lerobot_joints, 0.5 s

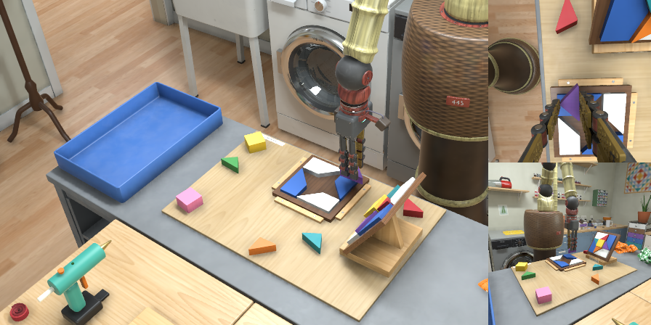R joints 24 26 42 91 2 22 81, 502 -206 87, 0 1 -100, 96 -28 0, 33. Torso joints 415. Camera 1734 113 1194, -68 -35 -64, -37 92 -10
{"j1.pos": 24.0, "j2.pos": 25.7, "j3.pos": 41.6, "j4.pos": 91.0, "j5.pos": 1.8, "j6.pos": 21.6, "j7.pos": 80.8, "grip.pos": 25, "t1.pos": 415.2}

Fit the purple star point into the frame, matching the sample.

{"j1.pos": 32.5, "j2.pos": 30.6, "j3.pos": 38.8, "j4.pos": 84.6, "j5.pos": -0.1, "j6.pos": 25.8, "j7.pos": 112.8, "grip.pos": 21, "t1.pos": 415.2}
